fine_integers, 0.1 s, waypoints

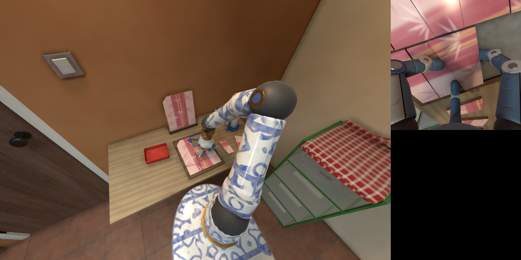R 425 -71 817, 8 1 -100, 70 -72 5, 57, tips 0 -29 133, 43 25 147, -26 14 133. Base. Camera 15 126 1498, 64 -22 -74, -32 -95 0
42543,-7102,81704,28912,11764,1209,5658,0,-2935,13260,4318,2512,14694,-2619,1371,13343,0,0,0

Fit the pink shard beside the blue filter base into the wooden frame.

42516,-7113,81698,28914,11764,1186,6554,0,-2777,13211,5857,3384,14604,-2407,1526,13305,44,6,-1
